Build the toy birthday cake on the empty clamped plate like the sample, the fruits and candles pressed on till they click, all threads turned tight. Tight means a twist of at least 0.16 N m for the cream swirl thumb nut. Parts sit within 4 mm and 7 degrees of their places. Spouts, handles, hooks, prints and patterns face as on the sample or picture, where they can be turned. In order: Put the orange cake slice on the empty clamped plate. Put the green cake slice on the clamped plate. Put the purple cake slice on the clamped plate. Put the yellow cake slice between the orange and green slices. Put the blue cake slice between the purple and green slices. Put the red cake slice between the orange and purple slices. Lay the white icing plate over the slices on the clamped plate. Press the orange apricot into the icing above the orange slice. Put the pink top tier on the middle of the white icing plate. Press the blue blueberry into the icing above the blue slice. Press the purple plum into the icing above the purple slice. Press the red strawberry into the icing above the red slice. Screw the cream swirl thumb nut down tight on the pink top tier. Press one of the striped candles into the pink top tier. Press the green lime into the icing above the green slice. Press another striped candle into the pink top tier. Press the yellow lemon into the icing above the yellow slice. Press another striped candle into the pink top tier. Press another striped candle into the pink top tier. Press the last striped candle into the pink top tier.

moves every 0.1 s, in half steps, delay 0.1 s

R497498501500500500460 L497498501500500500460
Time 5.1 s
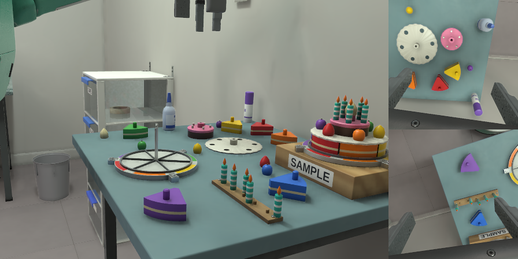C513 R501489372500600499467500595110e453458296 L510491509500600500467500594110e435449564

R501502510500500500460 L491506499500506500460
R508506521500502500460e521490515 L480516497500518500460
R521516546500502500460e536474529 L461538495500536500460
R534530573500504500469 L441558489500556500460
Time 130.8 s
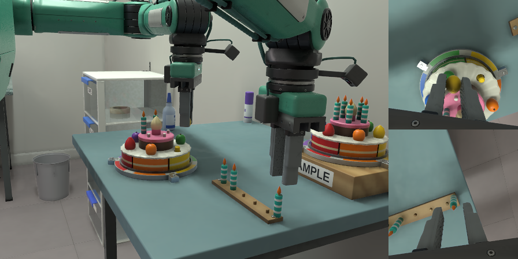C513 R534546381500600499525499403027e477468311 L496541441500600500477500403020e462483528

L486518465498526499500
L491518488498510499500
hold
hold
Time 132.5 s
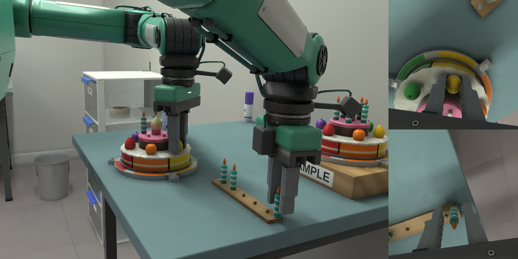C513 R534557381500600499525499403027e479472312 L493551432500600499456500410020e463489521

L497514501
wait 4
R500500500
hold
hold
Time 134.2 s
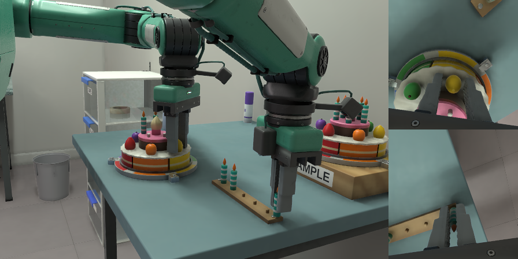C513 R534557381500600499525499403009e479472312 L493551432500600500456500410030e463490521

R497484501 L491436518e497462520
R493468507500498500500e501492503 L482414533e495452535
R478452528e503482507 L471412557e486456557
R460444553500496500500e509474515 L462424580e476464580
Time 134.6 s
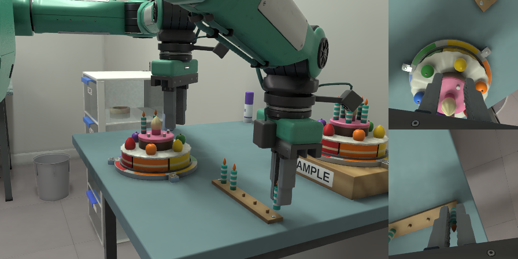C513 R534553382500600499526499403009e478471312 L491537437501600499456500410030e463482525

R442450574500492500500e517476525 L455450599e464478595
R433454588499490502500 L450466610499500502540e454486601
R430460593500490500500 L446480617499500502540e443494606
R429464595500492500500 L446490617502500501540e435498608
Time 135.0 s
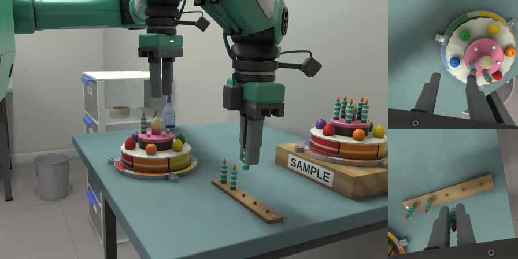C513 R522543398500600499531499405009e481466316 L482527458501600499456499410047e455476544

R428468597500492500500 L445494614502500501540
R427472598502490501500 L447496611502500501528
R425474597502490501500 L454496596
R426474595500490500500e539468585 L466496573
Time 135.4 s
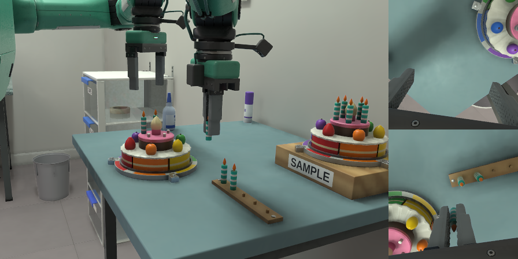C513 R508537418501600499537499407009e489460328 L471526481501600499456500410104e440476566

R429478595500490500500e537464596 L478498547
R431482591502492501500 L486498527
R443492576501494503500 L493498512
R458502556502494501500
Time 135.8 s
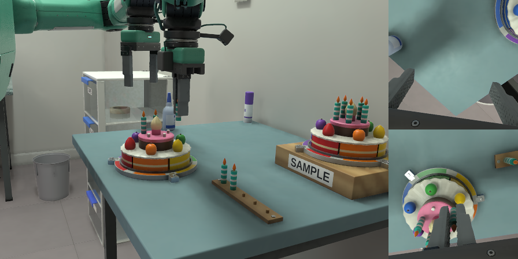C513 R494533438501600499543499410009e496453347 L467526490501600499456500410104e431477575

R476512530
R489514510
R497508498500500500500
hold
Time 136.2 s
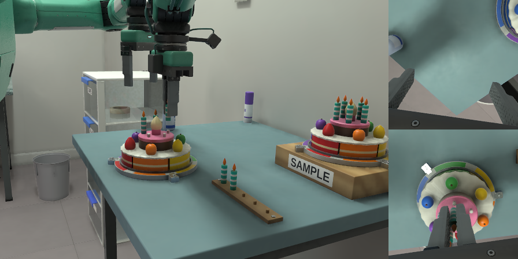C513 R489536444501600499545499411009e499453355 L467526490500600500456500410104e431477576

hold
hold
R499508502 L498500499
R499516502
R500518500
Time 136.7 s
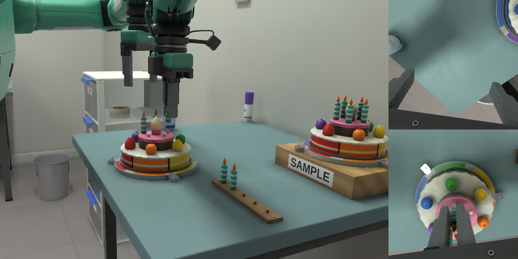C513 R490537444501600499545499411009e500454356 L467526490500600500456500410104e431477575

R500516500
R500512500500504500500
R500510500500508500500
R498506499500514500500
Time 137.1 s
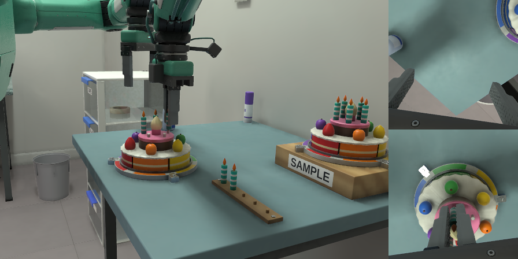C513 R490540444500600499543499410009e500456357 L467526490500600500456500410104e431477575

R494504499500518500500
R495506497500518500500
R499508494500518500500e499498502
R499514497500516500500
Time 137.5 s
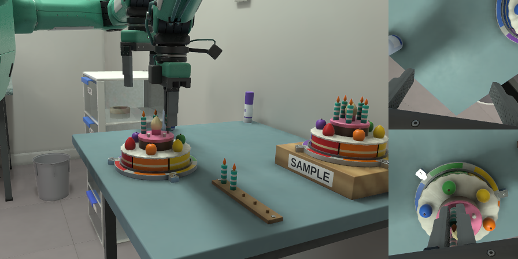C513 R490541444501600499532499405009e501456357 L467526490500600500456500410104e431477575

R500516500500512500500
R500512500
hold
hold
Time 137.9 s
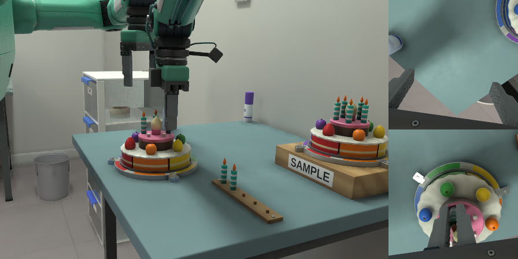C513 R490542443500600499526499403009e501456357 L467526490500600500456500410104e431477575

R500504500
R500500500500500500511
hold
R497498501
hold
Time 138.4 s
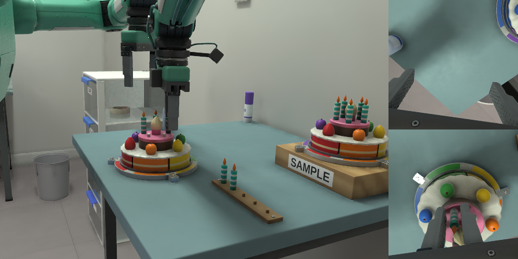C513 R490543443500600499526499403020e501456357 L468526490500600500456500410104e431477575

R497494498
R498482499
R498464499
R501444498501502498500
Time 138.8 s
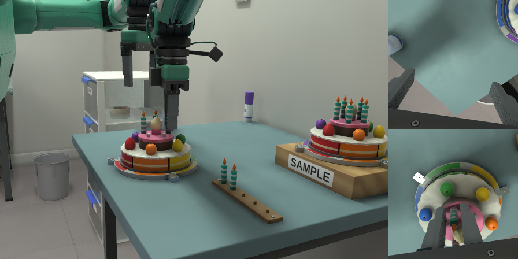C513 R490541443500600499526499403020e500455357 L467526490500600500456500410104e431477575

R505432492501508498500
R522450472500522500500
R541480450500538500507e481496448
R560512431500552500500e479512435
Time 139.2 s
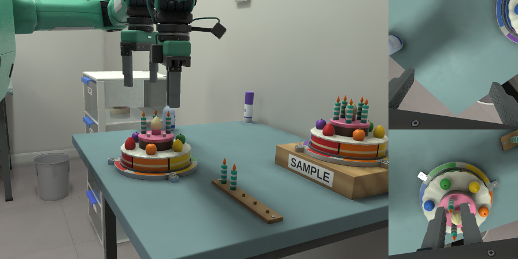C513 R492530441501600499518499402020e497451351 L467526490500600500456500410104e431477575

R569532420500562500500e479522432
R572548415500566500500
R570550419498562499500
R556548433498552499500
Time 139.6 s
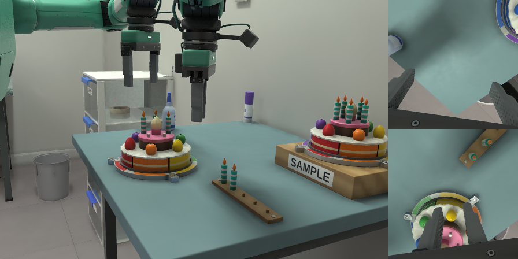C513 R506535425500600500476500403027e492455337 L468526490500600500456500410104e431477575

R540540452500538500500
R521530473500520500500
R508520491498508499500
R500510500
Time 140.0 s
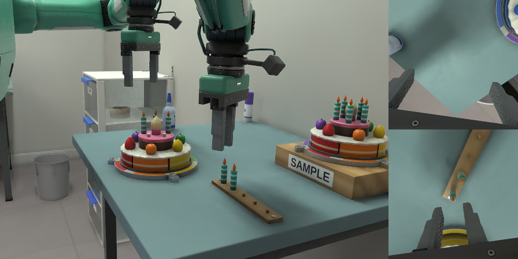C513 R515544414500600500450499414027e490461329 L468526490500600500456500410104e431477575

hold
L497498501
hold
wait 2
R497510501
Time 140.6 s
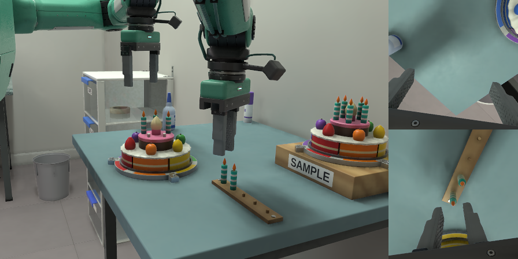C513 R515546414500600499449499414027e490461330 L467526490500600500456500410104e431477575

R497524501
R497534501
R497536501e510512511
R497534501e508508510
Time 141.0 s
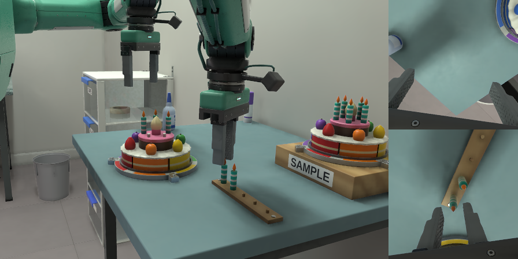C513 R515552414500600499449499414027e491463330 L467526490500600500456500410104e431477575

R497528501
R498518499
R498510499501500498473
hold
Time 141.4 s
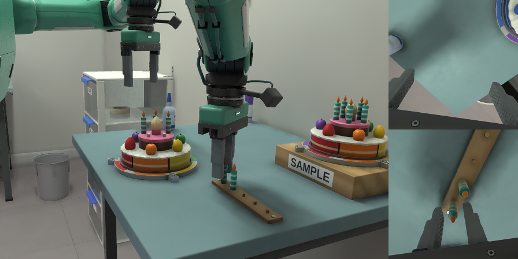C513 R515557414500600499449499414027e492465332 L467526490500600500456500410104e431477575

R497500501
hold
R499494502
R497482501500498500500
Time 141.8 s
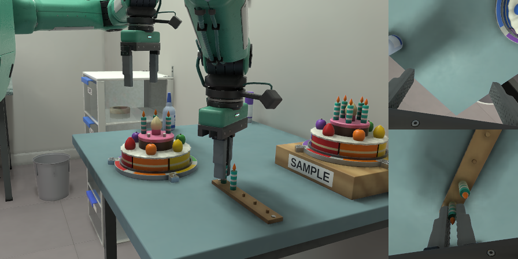C513 R515558414501600499449500414009e492465332 L467526490500600500456500410104e431477575

R491466504500494500500
R473452514500474500500
R452444524500450500500
R434442534500428500500e502470515
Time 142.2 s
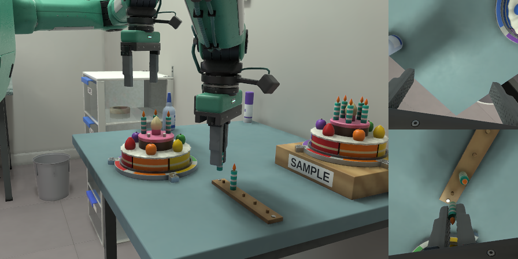C513 R512550416501600499461500408009e491463331 L468526490500600500456500410104e431477575

R421446540499416502500e507468526
R416448544499410502500e510470532
R414454543500408500500e512476538
R417460542500410500500e513478539
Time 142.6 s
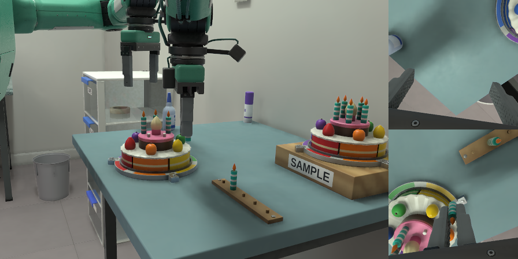C513 R496539424501600499521499402009e492457335 L467526490500600500456500410104e431477575

R418466541500414500500e515480545
R431478535499428502500e516486543
R448492527501444503500e514494535
R470506514501468503500
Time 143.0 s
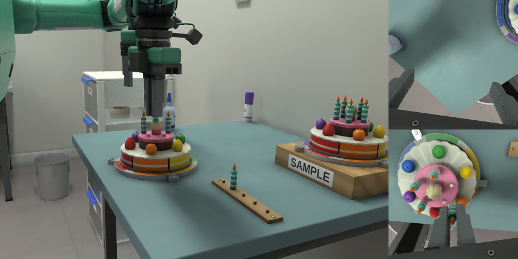C513 R481533432501600499571498429009e495452344 L467526490500600500456500410104e431477575

R488514504
R497510501
R500504500
hold
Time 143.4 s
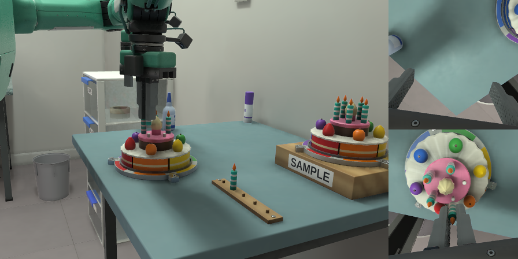C513 R479536433500600499577499436009e496453347 L468526490500600500456500410104e431477575

hold
R498506499
R498514499
R498518499
R498516499501498498500
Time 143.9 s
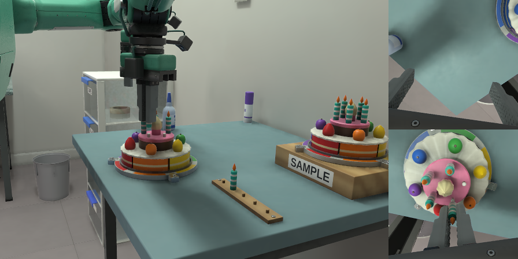C513 R479537433500600499577499436009e497454347 L467526490500600500456500410104e431477575

R500512500501496498500
R500510500500492500500
R497506501500486500500
R494504501500482500500
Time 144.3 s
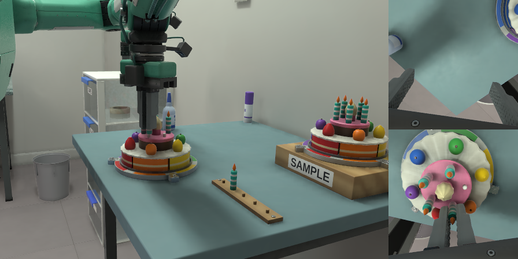C513 R479540433501600499579499438009e498456348 L467526490500600500456500410104e431477575

R497506498500482500500
R499508497500482500500
R499514497500484500500
R498516499500488500500
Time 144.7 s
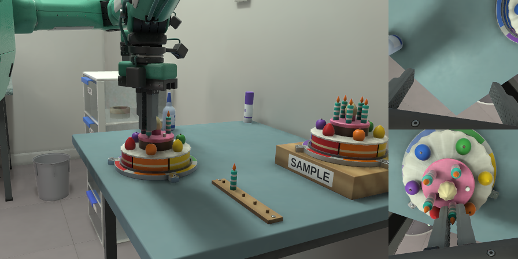C513 R479541433501600500586499449009e498456347 L467526490500600500456500410104e431477575

hold
R497510501
hold
hold
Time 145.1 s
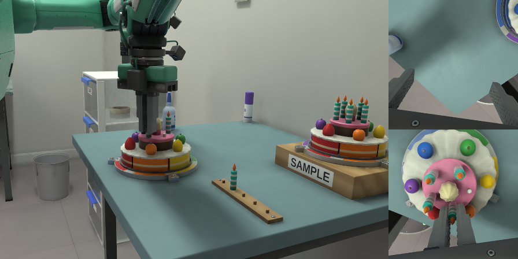C513 R479542433501600500588499453009e498457348 L467526490500600500456500410104e431477575

R497504501
R497500501500500500511
hold
R498498499
hold
